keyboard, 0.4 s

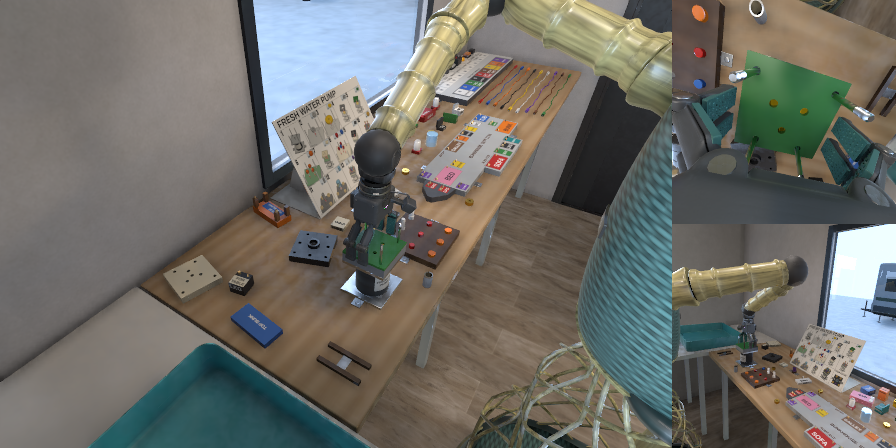R 76 617 695, 0 100 0, -56 0 -83, 112. Base. Camera 744, 0 63 78, 100 0 0

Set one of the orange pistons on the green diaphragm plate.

> d1 r54 w1
